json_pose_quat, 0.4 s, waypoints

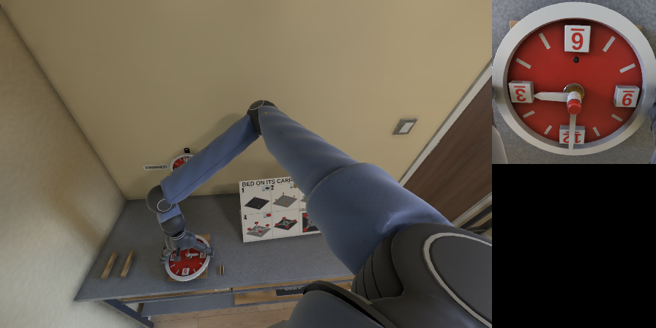R 557 0 39, 0 0 -100, 44 90 0, 152, tips 0 -103 170, 15 103 170, -15 103 170. Base. Camera 131 -46 836, 67 -38 -63, -49 -87 0
{"arm": {"position": [0.557, 0.000, 0.039], "rotation": [0.001, -0.228, -0.974, 0.001], "gripper": 0.152, "thumb": [0.000, -0.103, 0.170], "index": [0.015, 0.103, 0.170], "middle": [-0.015, 0.103, 0.170]}, "base": [0.000, 0.000, 0.000]}

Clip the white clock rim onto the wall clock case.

{"arm": {"position": [0.557, -0.001, 0.025], "rotation": [0.001, -0.228, -0.974, 0.002], "thumb": [0.000, -0.065, 0.182], "index": [0.015, 0.073, 0.181], "middle": [-0.015, 0.073, 0.181]}}
